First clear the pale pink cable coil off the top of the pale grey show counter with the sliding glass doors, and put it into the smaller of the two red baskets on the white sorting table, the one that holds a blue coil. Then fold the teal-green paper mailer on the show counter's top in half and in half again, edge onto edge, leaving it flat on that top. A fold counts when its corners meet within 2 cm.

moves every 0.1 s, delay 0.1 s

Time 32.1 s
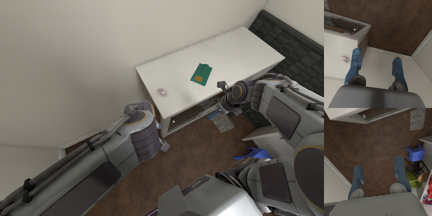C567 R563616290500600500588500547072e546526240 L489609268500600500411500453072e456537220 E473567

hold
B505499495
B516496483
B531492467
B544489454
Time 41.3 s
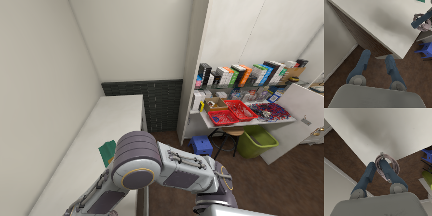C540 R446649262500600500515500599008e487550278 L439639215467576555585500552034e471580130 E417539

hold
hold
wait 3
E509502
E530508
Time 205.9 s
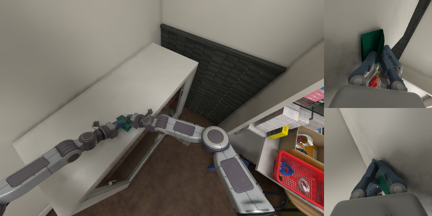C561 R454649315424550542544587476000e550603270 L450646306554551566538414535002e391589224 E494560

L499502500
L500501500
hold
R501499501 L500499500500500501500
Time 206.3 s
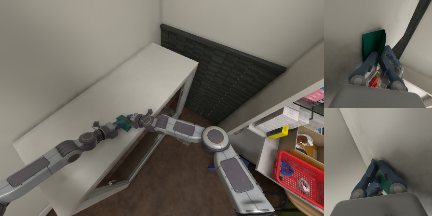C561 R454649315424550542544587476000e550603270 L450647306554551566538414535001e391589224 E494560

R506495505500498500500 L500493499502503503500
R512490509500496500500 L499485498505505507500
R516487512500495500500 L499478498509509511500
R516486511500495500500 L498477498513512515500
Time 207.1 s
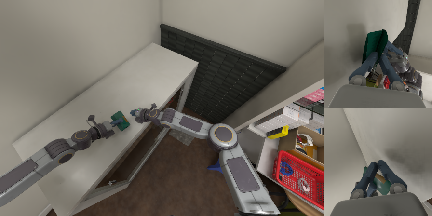C561 R460644319422550537545587479000e555599271 L449637305554551567566425504001e390584220 E494560

L499489500526526533500
L499490500527526534500
L499493501528526534500
L500494500528526534500
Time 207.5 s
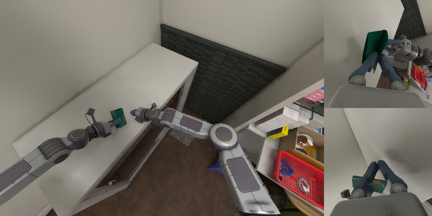C561 R460644319422550537545587479000e555599271 L449633305554552566583455467001e390582220 E494560

L500497500527526534500
L500498501527527534500
L499501501528527534500
L499503501528527534500
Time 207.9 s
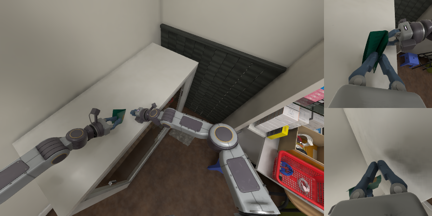C561 R460644319422550537545587479000e555599271 L449632305554551566575505434001e391580220 E494560

L500505500528526534500
L500507500527526534500
L500509500527526534500e501501504
L499512500527526533500e502502506
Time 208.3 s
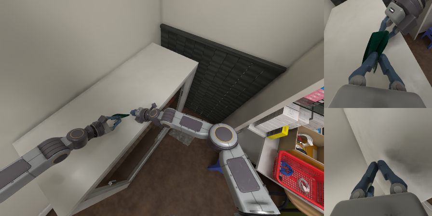C561 R460644319422550537545587479000e555599271 L449633305554551566540554426001e391578221 E494560

L499513500525524531500e502502506
L499515500523521528500
L500516500519518524500
L500517500516515520500
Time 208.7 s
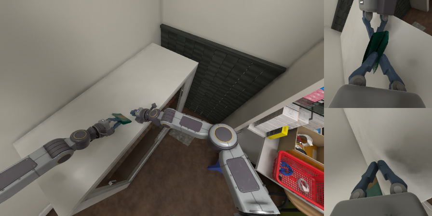C561 R460644319422550537545587479000e555600271 L448638305555551566495581442001e392579223 E494560

L500518500512512515500
L500517500509509511500
L500512500506505507500
hold
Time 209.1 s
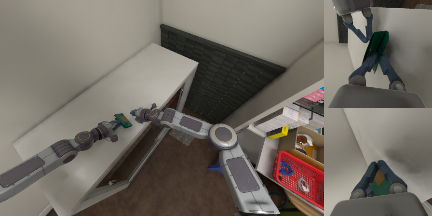C561 R460644319422550537545587479000e555600271 L448644305555551566470586458001e393581225 E494560

hold
hold
hold
hold
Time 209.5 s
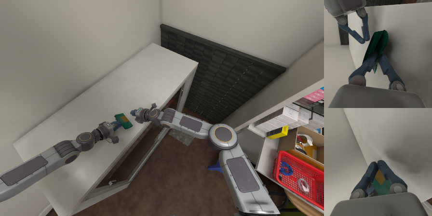C561 R460644319422550537545587479000e555600271 L448645305554551567466586462001e393581226 E494560

hold
hold
hold
hold
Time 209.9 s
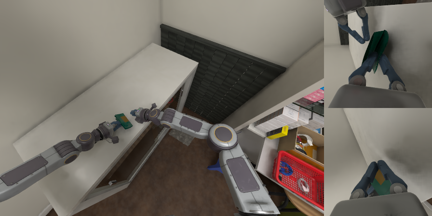C561 R460644319422550537545587479000e555600271 L448645305554551567466586462001e393581226 E494560

hold
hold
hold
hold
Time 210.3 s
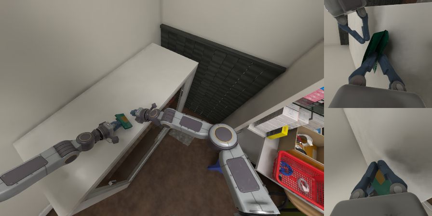C561 R460644319422550537545587479000e555600271 L448645305554551567466586462001e393581226 E494560

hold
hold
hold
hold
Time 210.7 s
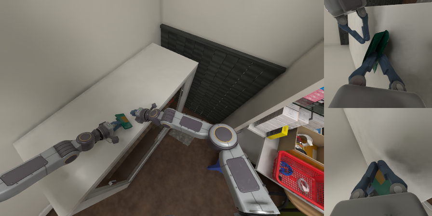C561 R460644319422550537545587479000e555600271 L448645305554551567466586462001e393581226 E494560

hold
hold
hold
L500500500
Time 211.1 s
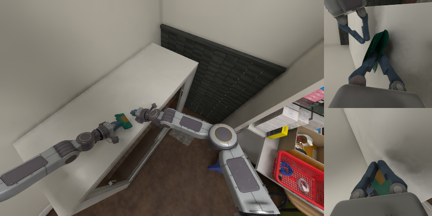C561 R460644319422550537545587479000e555600271 L448645305554551567466586461001e393581226 E494560

hold
hold
hold
hold
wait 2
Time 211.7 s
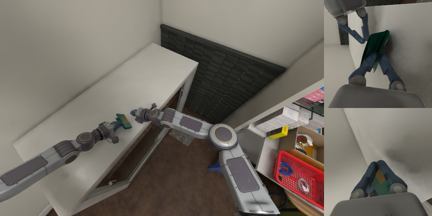C561 R460644319422550537545587479000e555600271 L448645305554551567466586462001e393581226 E494560

hold
hold
hold
hold
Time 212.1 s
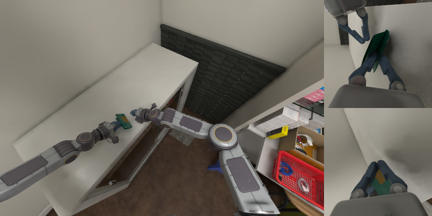C561 R460644319422550537545587479000e555600271 L448645305554551567466586462001e393581226 E494560

hold
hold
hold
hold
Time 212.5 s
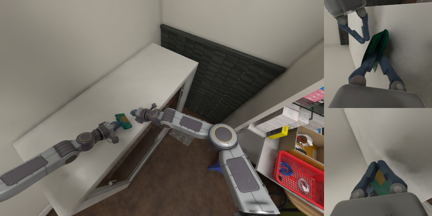C561 R460644319422550537545587479000e555600271 L448645305554551567466586462001e393581226 E494560

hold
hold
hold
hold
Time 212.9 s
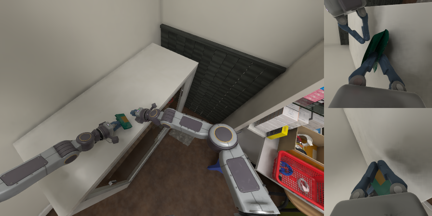C561 R460644319422550537545587479000e555600271 L448645305554551567466586462001e393581226 E494560

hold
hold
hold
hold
